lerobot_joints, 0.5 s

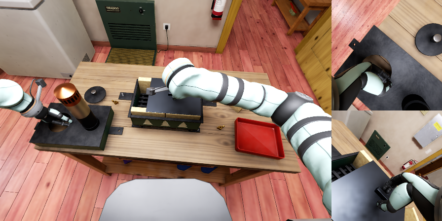R joints 61 30 -57 115 75 -131 128, 459 -34 161, 0 0 -100, 100 -8 0, 26, tips 13 20 104, 20 59 105, 6 59 105. L joints 62 87 -91 96 132 -57 105, 398 367 60, -9 -83 -55, -4 -55 84, 0, tips 14 -41 100, 20 -51 107, 7 -50 108. Torso joints 267. Base. Camera 119 2 598, 52 -1 -85, -1 -100 0
{"right_j1.pos": 60.7, "right_j2.pos": 29.6, "right_j3.pos": -56.6, "right_j4.pos": 114.6, "right_j5.pos": 74.8, "right_j6.pos": -130.6, "right_j7.pos": 128.3, "right_grip.pos": 32, "right_thumb_x.pos": 12.7, "right_thumb_y.pos": 20.2, "right_thumb_z.pos": 104.2, "right_index_x.pos": 19.7, "right_index_y.pos": 58.8, "right_index_z.pos": 105.2, "right_middle_x.pos": 5.6, "right_middle_y.pos": 58.8, "right_middle_z.pos": 105.2, "left_j1.pos": 61.8, "left_j2.pos": 86.9, "left_j3.pos": -91.2, "left_j4.pos": 96.0, "left_j5.pos": 132.4, "left_j6.pos": -56.9, "left_j7.pos": 105.3, "left_grip.pos": 0, "left_thumb_x.pos": 14.2, "left_thumb_y.pos": -41.5, "left_thumb_z.pos": 99.7, "left_index_x.pos": 20.0, "left_index_y.pos": -51.0, "left_index_z.pos": 106.6, "left_middle_x.pos": 6.5, "left_middle_y.pos": -49.9, "left_middle_z.pos": 108.1, "t1.pos": 266.5, "forward.pos": 0.0, "left.pos": 0.0, "turn_left.pos": 0.0}

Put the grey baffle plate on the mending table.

{"right_j1.pos": 60.3, "right_j2.pos": 29.5, "right_j3.pos": -56.9, "right_j4.pos": 114.4, "right_j5.pos": 73.7, "right_j6.pos": -129.8, "right_j7.pos": 127.8, "right_grip.pos": 22, "right_thumb_x.pos": 12.7, "right_thumb_y.pos": 24.3, "right_thumb_z.pos": 104.2, "right_index_x.pos": 19.7, "right_index_y.pos": 54.9, "right_index_z.pos": 105.2, "right_middle_x.pos": 5.6, "right_middle_y.pos": 53.8, "right_middle_z.pos": 105.1, "left_j1.pos": 61.9, "left_j2.pos": 87.1, "left_j3.pos": -91.2, "left_j4.pos": 96.2, "left_j5.pos": 132.3, "left_j6.pos": -57.0, "left_j7.pos": 105.5, "left_grip.pos": 1, "left_thumb_x.pos": 15.3, "left_thumb_y.pos": -46.3, "left_thumb_z.pos": 97.7, "left_index_x.pos": 18.7, "left_index_y.pos": -40.4, "left_index_z.pos": 103.5, "left_middle_x.pos": 5.4, "left_middle_y.pos": -40.8, "left_middle_z.pos": 103.9, "t1.pos": 266.7, "forward.pos": 0.0, "left.pos": 0.0, "turn_left.pos": 0.0}
